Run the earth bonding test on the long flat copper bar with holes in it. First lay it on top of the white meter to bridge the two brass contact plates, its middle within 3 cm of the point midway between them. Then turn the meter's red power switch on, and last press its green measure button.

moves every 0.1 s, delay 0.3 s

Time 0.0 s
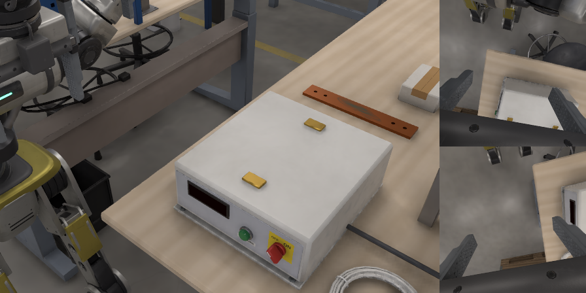C540 R439594378500600500564500577110e377559348 L449592440500600500564500577110e470566502

hold
L502502501499498501500
L506504503498495501500
L514508508497490503500e513519510
L521513512495484505500e520533516
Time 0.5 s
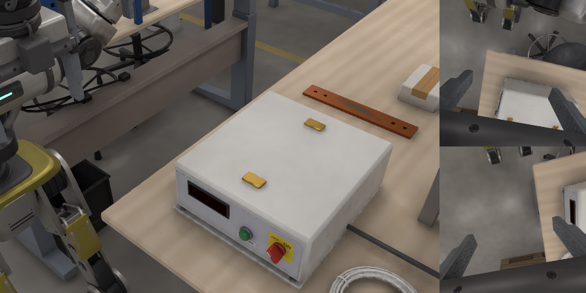C540 R439594378500600500564500577110e377559348 L449592440500600500564500577110e470566502

L530518516492478506500e517542525
L535521519491474507500
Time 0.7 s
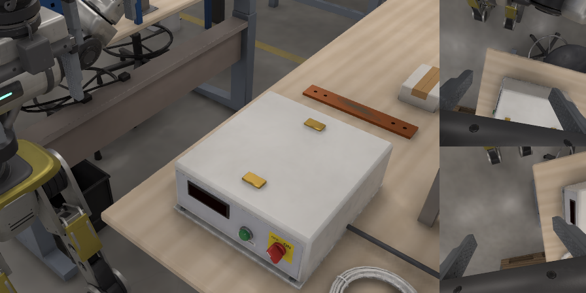C540 R439594378500600500564500577110e377559348 L451593440499600498560502580110e471568503

L537522520490472508500
L538523520490471508500
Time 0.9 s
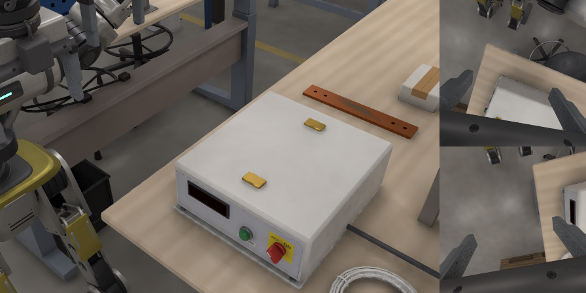C540 R439594378500600500564500577110e377559348 L456597443495600493548509587110e475574507

L539523520491471508500
L540523520491471508500
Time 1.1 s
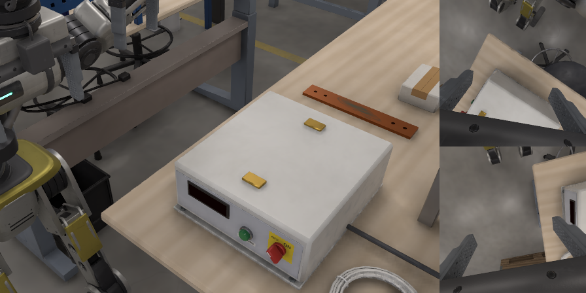C540 R439594378500600500564500577110e377559348 L464601448491598484529518594110e478585514

L540522521490471508500
L540522521490471507500
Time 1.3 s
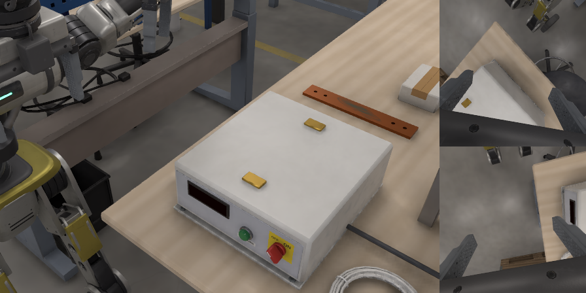C540 R439594378500600500564500577110e377559348 L472606452490596475506526596110e478596521

L540522520491471507500
L541522520491472508500
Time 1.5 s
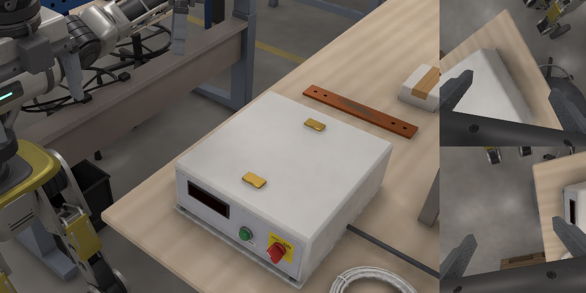C540 R439594378500600500564500577110e377559348 L481612456490593466483532593110e476607526

L542522521490472508500
L542522522491472507500
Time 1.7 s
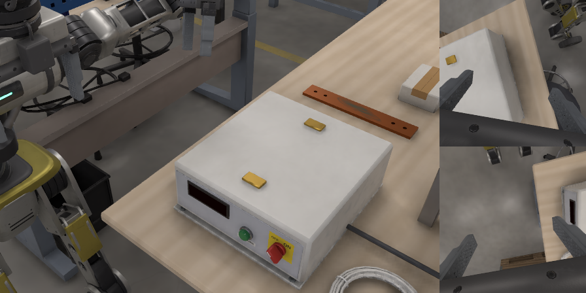C540 R439594378500600500564500577110e377559348 L490616461493590457461537584110e473616530

L542522522491473507500
L543523522491473507500
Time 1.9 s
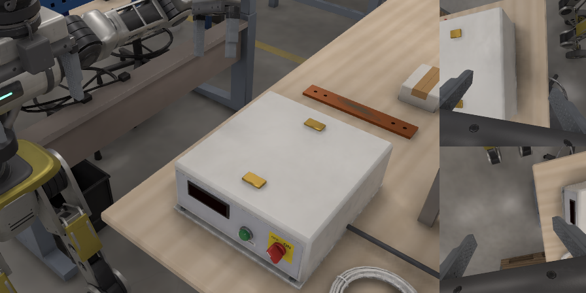C540 R439594378500600500564500577110e377559348 L499621465497586450442540571110e470623532

L544523523491473507500
L544523523492474506500
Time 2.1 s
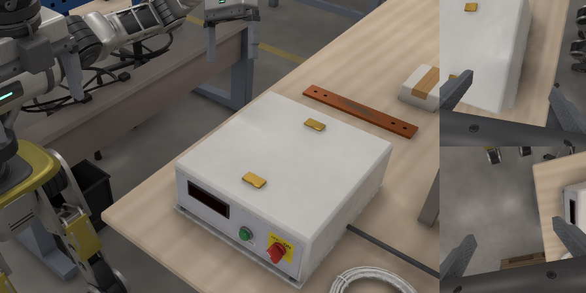C540 R439594378500600500564500577110e377559348 L508626470503583444427540555110e466629534

L544523523492474506500
L544523524491474507500
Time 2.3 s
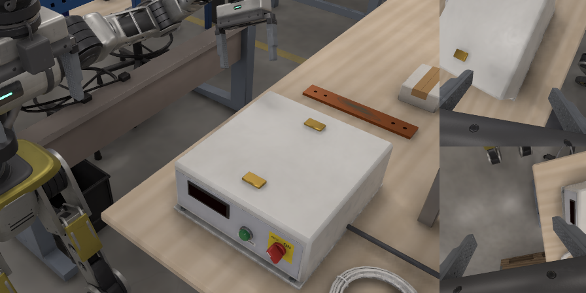C540 R439594378500600500564500577110e377559348 L517631475510579439415539536110e463632536

L545523524491474507500e500503499
L545523524491474506500e504501498
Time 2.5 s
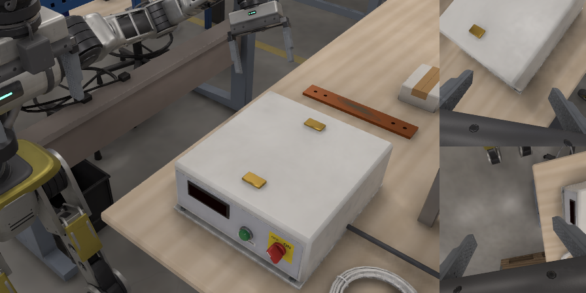C540 R439594378500600500564500577110e377559348 L527636480519576438408536516110e461634537

L545522524491474506500e506496498
L544522524491474507500e508493497
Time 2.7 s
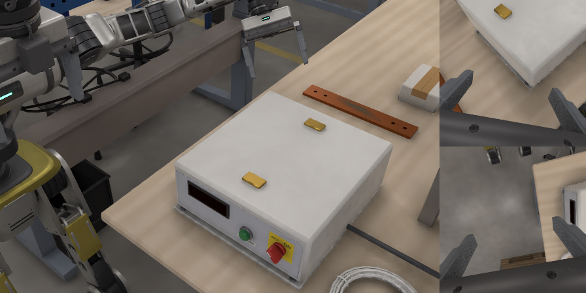C540 R439594378500600500564500577110e377559348 L536642485526573437405530495110e460634537

L544522524491474507500e512491495
L544522524492474506500e514488494
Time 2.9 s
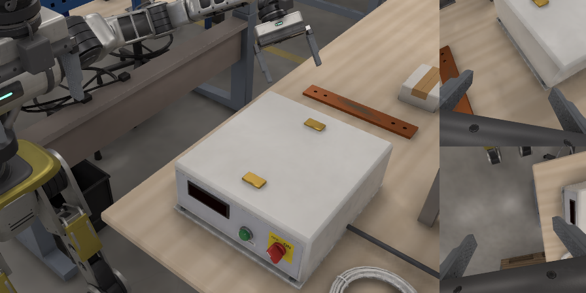C540 R439594378500600500564500577110e377559348 L546647491535570438406524475110e460634537

L541519522492476506500e515482493
L535516519493479505500e518479492
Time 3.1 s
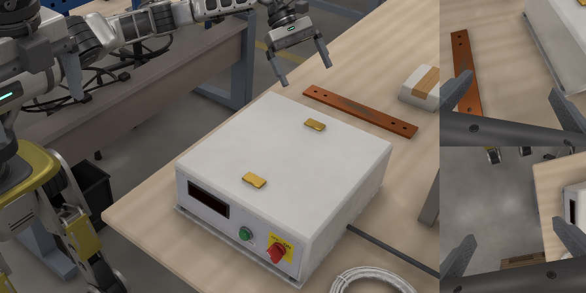C540 R439594378500600500564500577110e377559348 L555652496542569441412517456110e462633536

L526511514495484504500e513480493
L517506508497489502500
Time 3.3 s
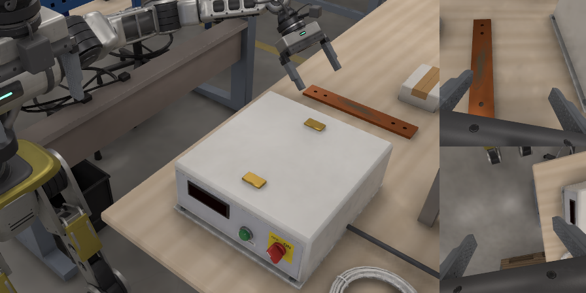C540 R439594378500600500564500577110e377559348 L564657502550568446421509439110e465631535

L510503503498494501500
hold
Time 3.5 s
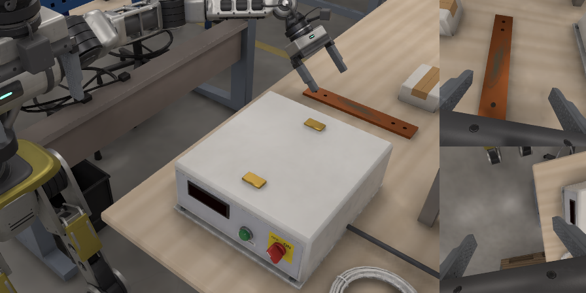C540 R439594378500600500564500577110e377559348 L571661506555567450431503428110e468626533

hold
hold
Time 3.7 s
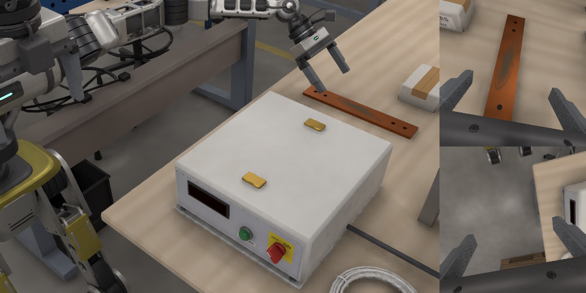C540 R439594378500600500564500577110e377560348 L573662507556567452435501424110e470623532

hold
L501500499
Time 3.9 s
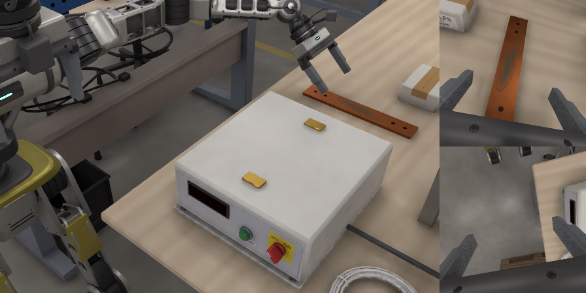C540 R439594378500600500564500577110e377559348 L575662507557567453436500423110e471622531

L505503496
L511508492
L519516486
Re500500499 L525522481e532484467
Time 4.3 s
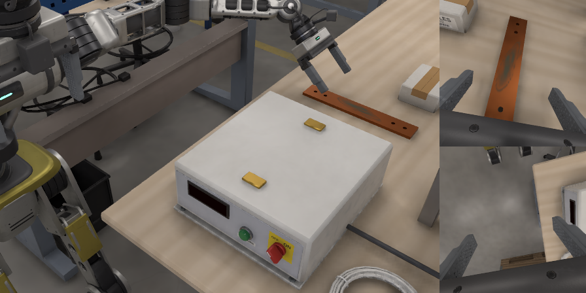C540 R439594378500600500564500577110e377559348 L575662507557567453436500423110e471622531

L525523481
L523526481
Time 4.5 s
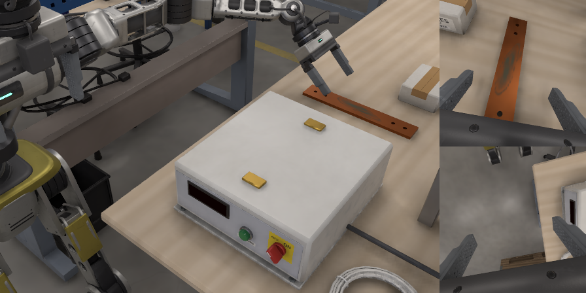C540 R439594378500600500564500577110e377559348 L577664506557567453436500423110e474620529

L516520486
L507510493
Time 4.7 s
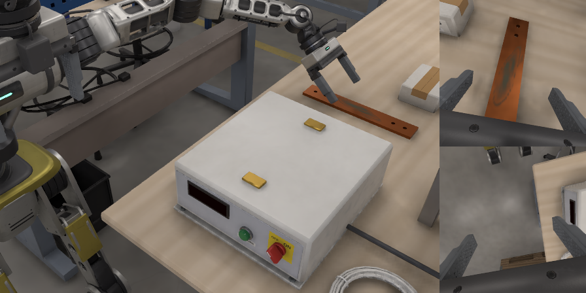C540 R439594378500600500564500577110e377559348 L582668502557567453436500423110e480616523

L502503498
hold
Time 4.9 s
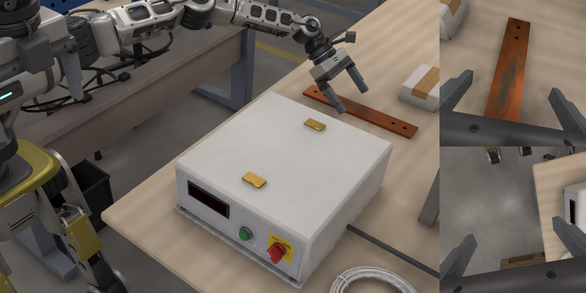C540 R439594378500600500564500577110e377559348 L587673498557567453436500423110e487617514

L500501500500501500500
hold
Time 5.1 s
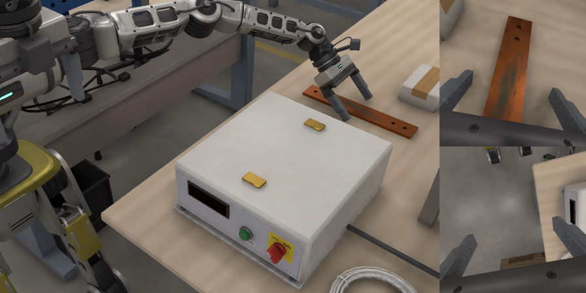C540 R439594378500600500564500577110e377559348 L589676496557567453436500423110e489619510

L500500500500500500500
hold
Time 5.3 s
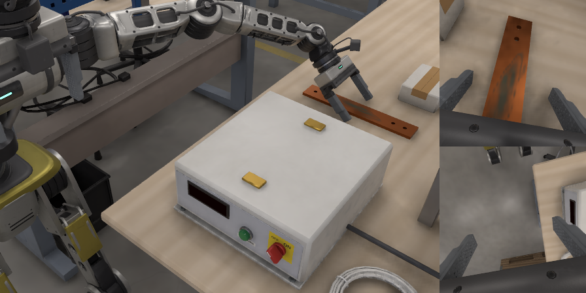C540 R439594378500600500564500577110e377559348 L589676496557567453436500423110e489619510

L500500500500500500460
L500500500500500500460
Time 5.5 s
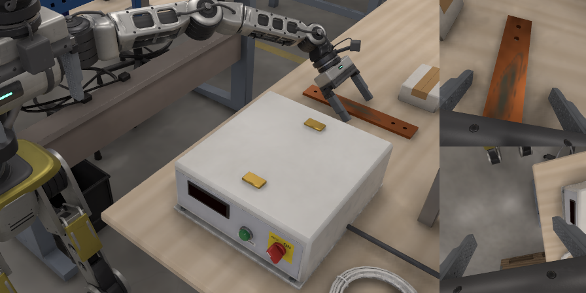C540 R439594378500600500564500577110e377559348 L589676496557567452436500424110e489620510

L500500500500500500460
L500500500500500500460
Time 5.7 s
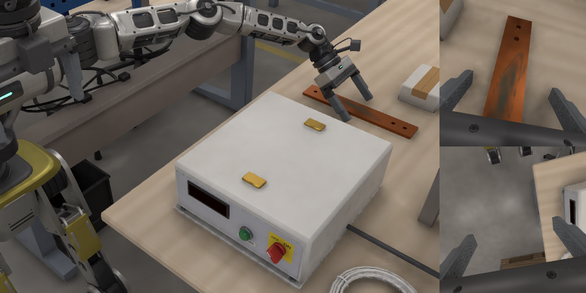C540 R439594378500600500564500577110e377559348 L589676496557567452436500423110e489620510

L500500500500500500460
L499500498500500500490
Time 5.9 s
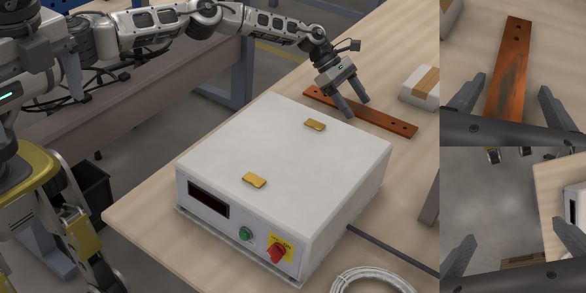C540 R439594378500600500564500577110e377559348 L589676496557567452436500423070e489620510

L500499498500500500490
L500495499500500500490
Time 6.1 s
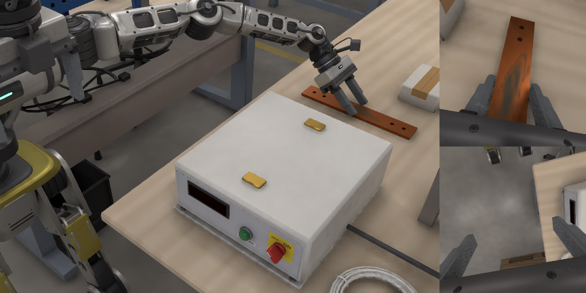C540 R439594379500600500564500577110e377559348 L589676496557567452436500423050e489620510

L500488499e496497505
L499474498499498499500e492491515
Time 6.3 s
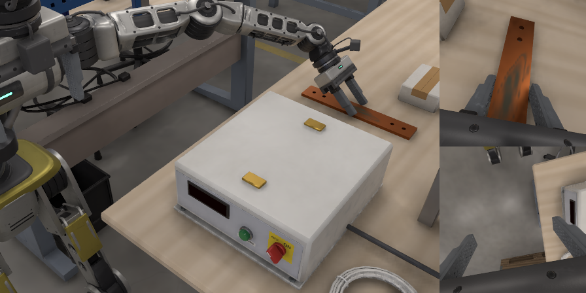C540 R439594378500600500564500577110e377559348 L589676496557567453436500423050e489620510

L498460497499495499500e485486523
L494452494499491499500e480487528
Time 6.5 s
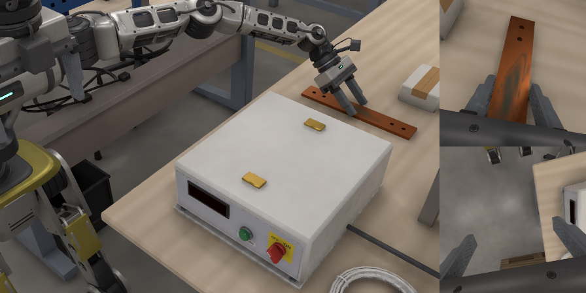C540 R439594379500600500564500577110e377559348 L589676496556568453436500423050e489619510

L492453490499488499500
L491456487499486498500
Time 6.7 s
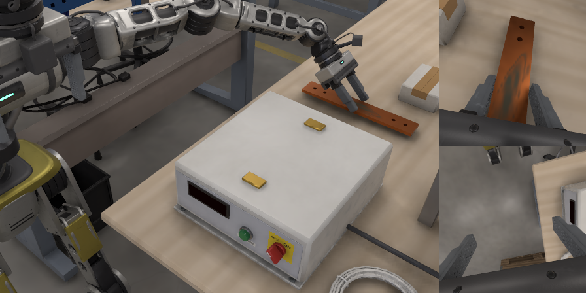C540 R439594379500600500564500577110e377560348 L589671496557568454438500422050e488618513

L491456486499485498500
L489456485499484498500
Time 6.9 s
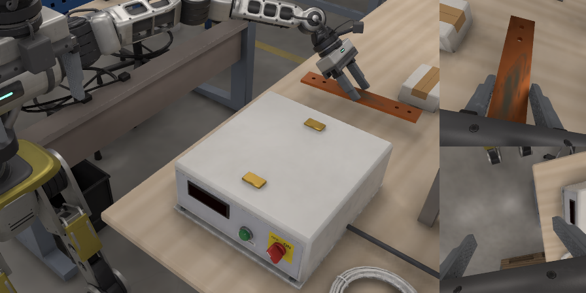C540 R439594379500600500564500577110e377559348 L587661494560568459444500417050e484615518

L488457483499483498500
L485463479499482499500
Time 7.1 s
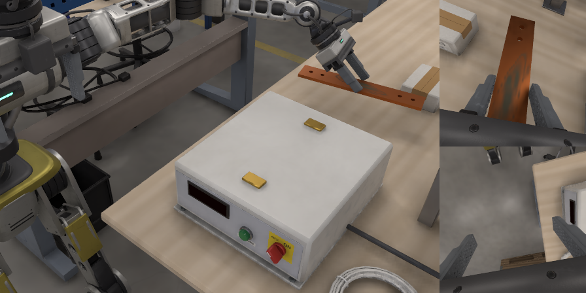C540 R439594379500600500564500577110e377560348 L586653492565568467454500411050e479614523

L481474473499481499500
L476485468499482499500
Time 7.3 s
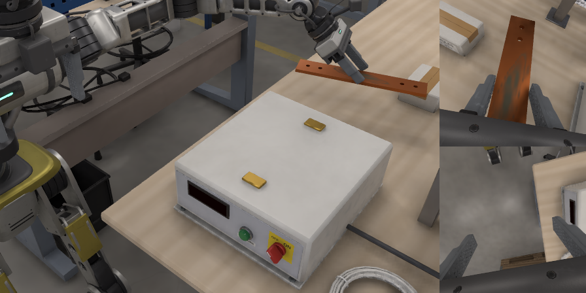C540 R439594379500600500564500577110e377560348 L583645489569568476466501406050e477615526

L473492464499482499500
L472496463500482499500
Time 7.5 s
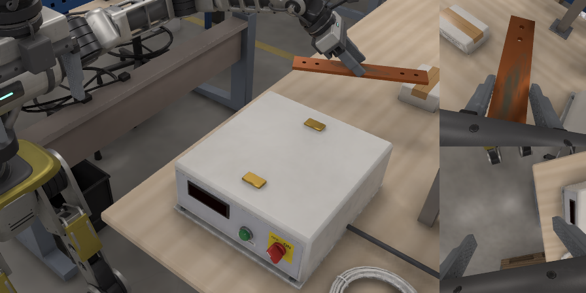C540 R439594379500600500564500577110e377560348 L580638484572568486480500402050e477614526

L472498462500482500500
L471498463500482500500e517477473
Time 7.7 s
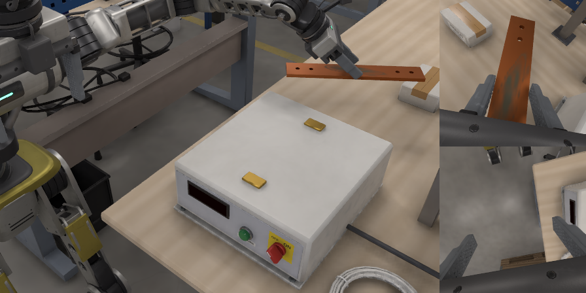C540 R439594378500600500564500577110e377560348 L575636477574567496495500400050e478613525

L471498463500482500500e519475465
L471497463501482500500e518476461
